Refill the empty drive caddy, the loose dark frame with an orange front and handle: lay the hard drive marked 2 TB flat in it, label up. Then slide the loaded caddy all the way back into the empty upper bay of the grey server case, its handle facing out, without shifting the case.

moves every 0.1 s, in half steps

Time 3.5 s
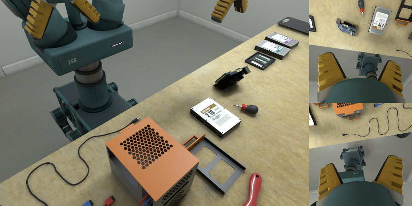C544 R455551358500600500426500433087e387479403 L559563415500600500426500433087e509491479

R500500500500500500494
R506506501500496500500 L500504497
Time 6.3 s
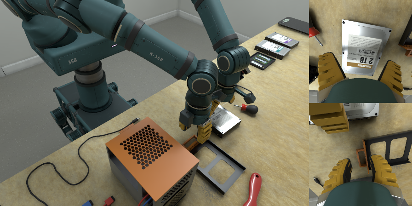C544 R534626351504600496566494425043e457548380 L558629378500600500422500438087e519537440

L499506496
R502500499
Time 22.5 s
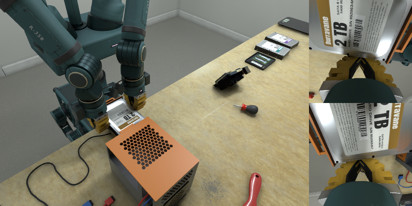C544 R461625354504600498568496427000e409509370 L487625378502600497433503574000e492513433

R480498470501496494500 L438492437
R499496486 L459492451
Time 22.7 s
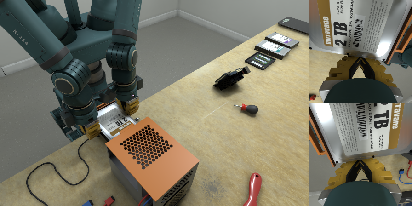C544 R456625349504600498568496427000e405509368 L482625372503600497432504574000e489515430

R514496499 L474492465
R522496509 L478492474
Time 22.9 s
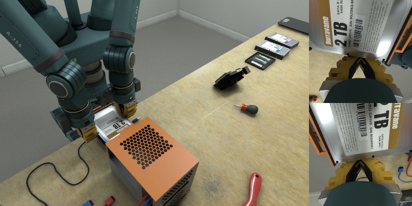C544 R454625345504600497568495427000e404510368 L480625369503600496433504574000e488516429

R521498514
hold
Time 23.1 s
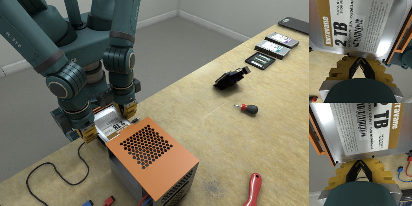C544 R454625345504600497568495427000e404510368 L480625369503600496433504574000e488516429

hold
R524498515 L480492480
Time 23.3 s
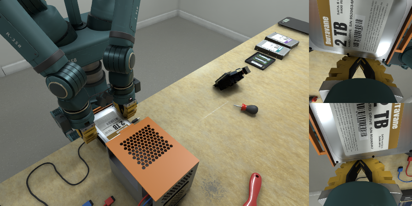C544 R454625345504600497568495427000e404510368 L480625369503600496433505574000e488516429

R526498511 L484492475
R528498507 L487492472
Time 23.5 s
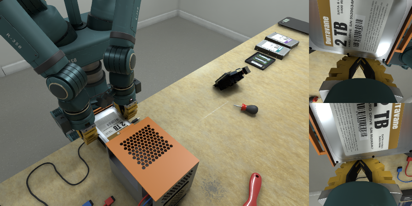C544 R455625344504600497568495427000e404510367 L481625368503600496433505574000e488516429

R532498506 L488492471
R530498507 L488492474
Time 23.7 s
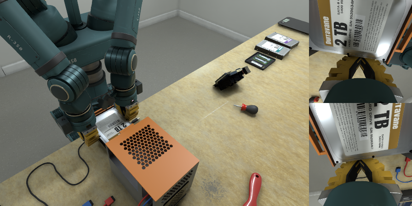C544 R456625343504600497568495427000e405511367 L482625367503600496433505574000e489517429

R527496510 L486492475
hold
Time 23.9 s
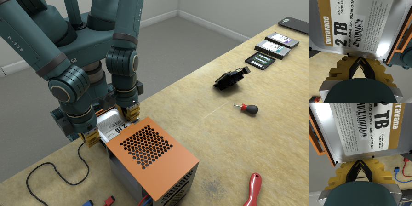C544 R457625342504600497568495427000e405512367 L483625366503600496433505574000e489518429

hold
hold
R527498512 L483492478
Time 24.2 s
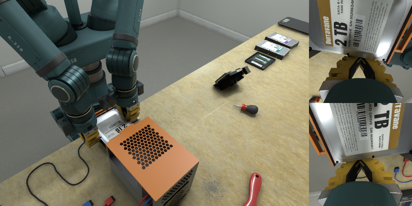C544 R457625342504600497568495427000e405512367 L483625365503600496433505574000e489518429

R534498505 L490492470497502502500
R540498497 L499494461
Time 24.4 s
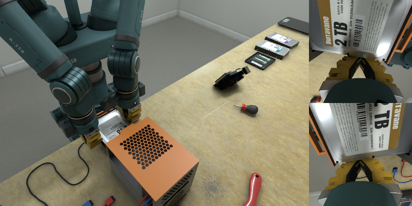C544 R458625340504600497568495427000e405513366 L484625364503600497433504574000e490519428

R544498492 L503494458
R547498490 L505494456494502502500
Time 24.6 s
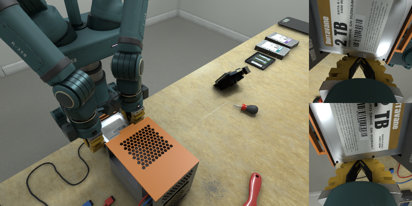C544 R461625337504600498568495427000e407515365 L487625361503600497433504574000e491522427

R547498490 L505494456
R544500495498496494500 L500496460493502500500
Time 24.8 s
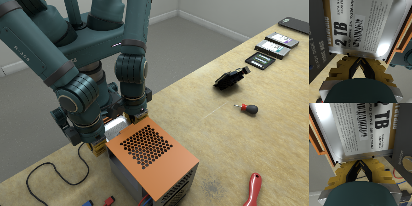C544 R464626334504600497568495427000e408517364 L490625358503600496433505574000e492524426

R537502500496496491500 L495498466489502498500
R532502506494496489500 L490498473488502497500
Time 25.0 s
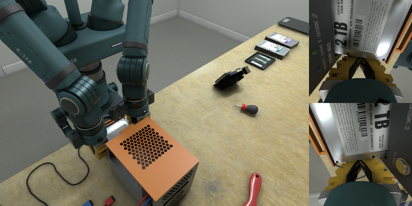C544 R465626333506600496568493427000e409518364 L491626356504600494433507574000e492525426

R528502511494496489500 L485498476489502496500
R524502515497496492500 L481498482490502497500
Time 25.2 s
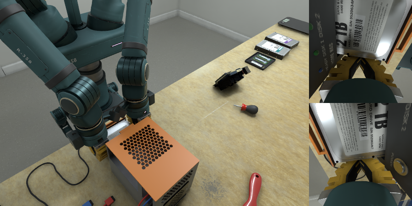C544 R466627332509599493568489427000e409518364 L492626356507599492434510574000e491525426

R522502516498496494500 L478496484492502499500
hold
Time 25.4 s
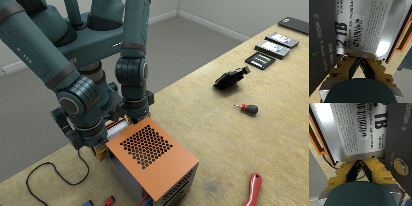C544 R466627332510599491568487428000e409518364 L492627355508599490434513574000e490524425

R522500519
L478494484
hold
R520500517 L479494486
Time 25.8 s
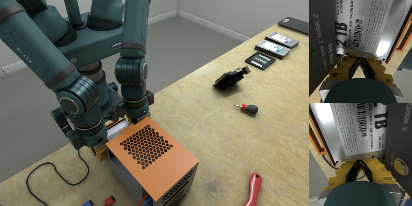C544 R466627332510599491568487428000e409517364 L492627355508599490434513574000e490524425

R516500515 L483494488
R510500510 L488494494
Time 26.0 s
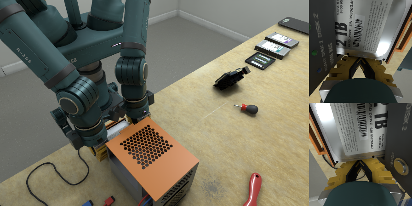C544 R466627332511599491568487428000e409517364 L492627355508599490434513574000e490524426

R502500503500498497500 L497494502
R492498499498498497500 L506494511
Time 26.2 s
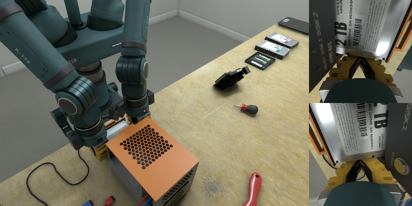C544 R466627332512599492568486428000e409518364 L492626356507599488434513574000e491524426

R480498503488500491500 L512490519
R473498510482502486500 L515490526
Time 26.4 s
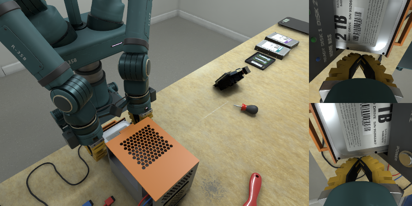C544 R463627332515598486567479429000e408515365 L493625358507599488434514574000e492522428

R481498514486502488500e507468522 L508492521
R486498511488502491500e509476518 L505494514
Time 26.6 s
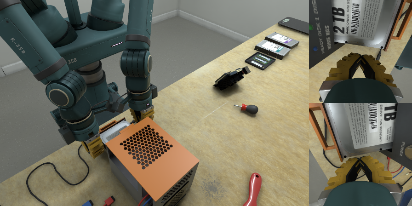C544 R461626334519596481566473430000e409512367 L494624361507599488434514574000e493520429

R490498507492500493500e513480518 L502496509
R494508515495500494500 L502496509
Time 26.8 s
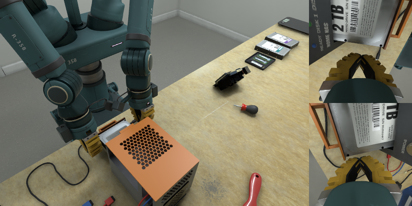C544 R460626335522595479565469431000e410509369 L494624362507599488434514574000e493519430

R493518520494500495500 L502496509
R492512516494500495500 L503496508
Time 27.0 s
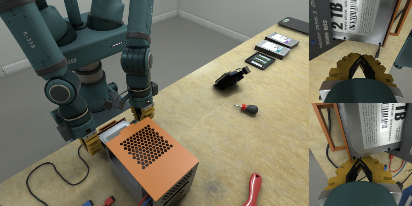C544 R459629337524594477565467431000e418508373 L494624362507599488434514574000e493518430

R490488507492500493500e613478581 L503496508
R486482511490502490500e607488583 L502494513
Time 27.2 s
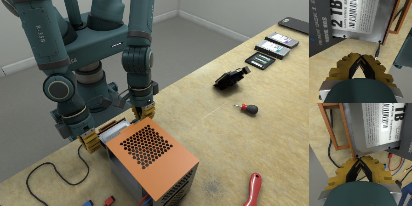C544 R458627338527593474563463432000e430505382 L495623363507599488434513574000e493517431

R482486516482502486500e596504576 L504490519
R478492517478504484500e583516561 L506488521500500500511
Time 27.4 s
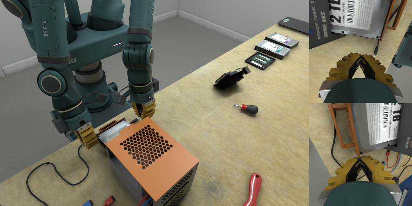C544 R457626340531590470561457434000e440505390 L495622365507599488434514574000e493516432

R476496521476504481500e573526551 L506488525
R476496528472502479500e564536539 L509484528500500500532
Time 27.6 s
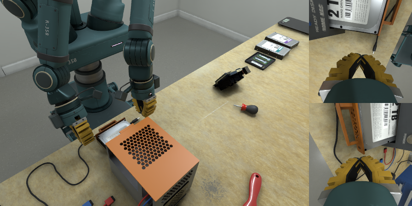C544 R454625343538583460555444438000e448508395 L496620368507599488434514574000e494513434

R487498532470502477500e557542530 L510482530
R498500534472502476500 L512480529500500500540
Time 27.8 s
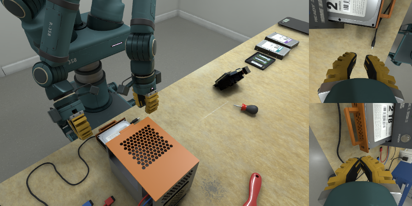C544 R453625346545575451550433444000e454512399 L497618372507599488434514574034e495511436

R507504537472500476500 L510480527500500500530
R517504540472500476500 L510480527500500500528
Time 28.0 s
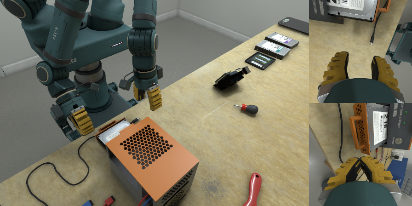C544 R454625350551565443543424452000e459517401 L498616375507599488434514574059e495508439

R533504545474500475500 L509480526
R546504545475500476500 L508482521
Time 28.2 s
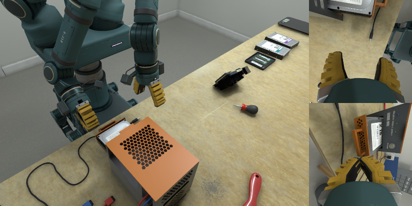C544 R457625355556554438536416460000e463522403 L499614377507599488434514574071e496505442

R545502541478500481500 L504486515
R535502531485500486500 L502490509
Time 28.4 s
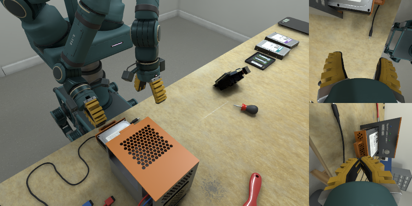C544 R462625359559546434531411466000e467526407 L500613379507599488434514574071e496504444

R518502517491500492500 L501496504
R506502505
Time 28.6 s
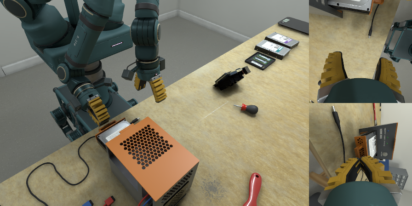C544 R463625360560543433529410469000e469529408 L500612379507599488434514574071e496503444

hold
hold
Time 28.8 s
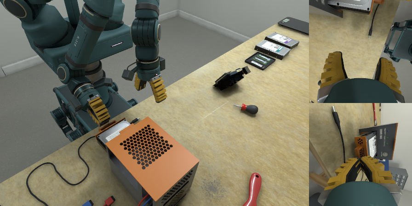C544 R464625360560542433529409469000e469529409 L500612379507599488434514574071e497503444

R505500496
R508500491
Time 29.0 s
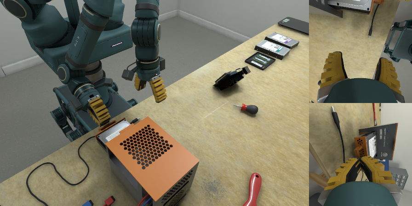C544 R464625360561542433528409469000e469529408 L500612379507599488434514574071e497503444

R514496485
R517494480
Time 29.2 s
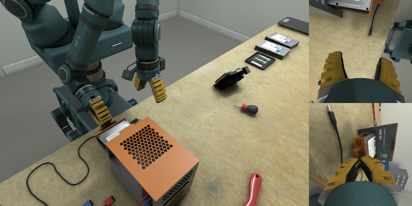C544 R466624358561542433528409469000e468528408 L500612379507599488434514574071e497503444

R520492477
R522490476
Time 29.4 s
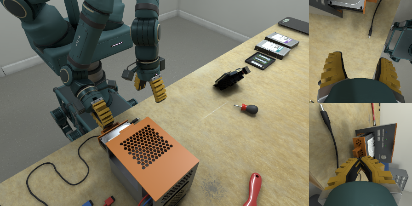C544 R468624355561542433528409469000e468527408 L500612379507599488434514574071e497503444

R524492475
R526494471
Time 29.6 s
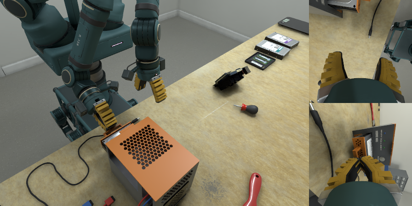C544 R471623353561542433528409469000e467525408 L500612379507599488434514574071e497503444

R529498468
R531500467
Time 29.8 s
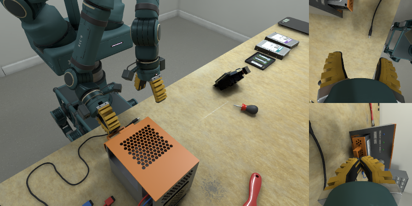C544 R474623349561542433528409469000e467525408 L500612379507599488434514574071e497503444

R531500467
R527500470
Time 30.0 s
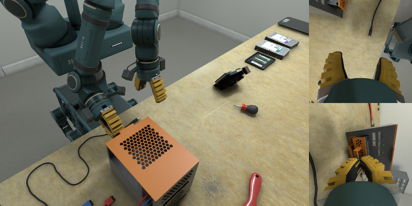C544 R477623346561542433529409469000e466525407 L500612379507599488434514574071e497503444

R522500473
R517500480
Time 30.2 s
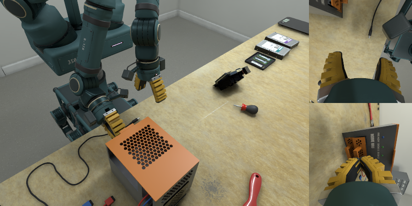C544 R479623343561542433529409469000e466525406 L500612379507599488434514574071e497503444

R512498486
R510498490
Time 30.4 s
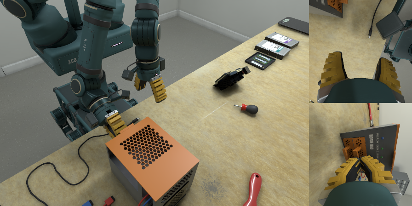C544 R481622342561542433529409469000e466525406 L500612379507599488434514574071e497503444

R505500494
R504500495
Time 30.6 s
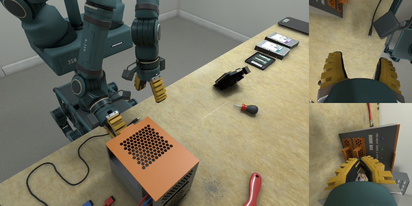C544 R481622341561542433529409469000e466525406 L500612379507599488434514574071e497503444

hold
hold
hold
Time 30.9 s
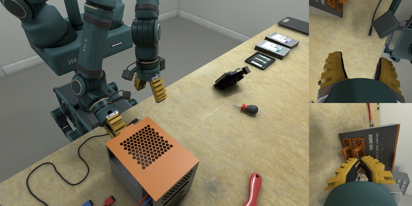C544 R481623341560543433529409469000e466525406 L500612379507599488434514574071e497503444

R495498506500500500510
R485494516500500500538
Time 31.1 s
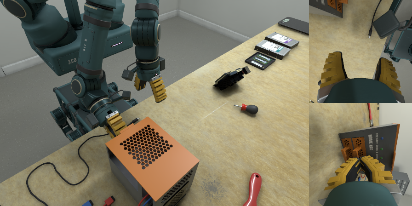C544 R481622341560543433529410468000e466525406 L500612379507599488434514574071e497503444

R470480527506500505500
R458462531513498510540
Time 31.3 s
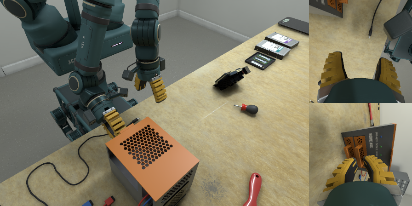C544 R479622343560543433529410468016e465521407 L500612379507599488434514574071e497503444

R450444530519500516540
R449434525523500520500
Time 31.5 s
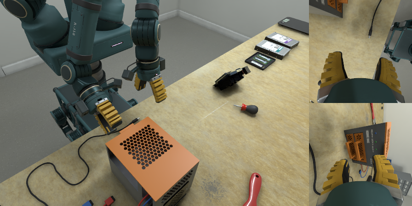C544 R474617347558550436534413463053e459512409 L500612379507599488434514574071e497503444

R458442521519500518500
R469458515515500514500
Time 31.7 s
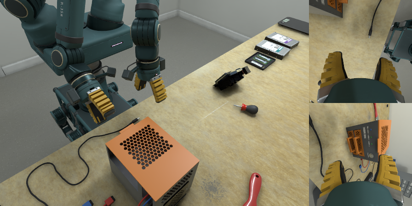C544 R469609349554559440539419456070e451501411 L500612379507599488434514574071e497503444

R485480506
R496494501
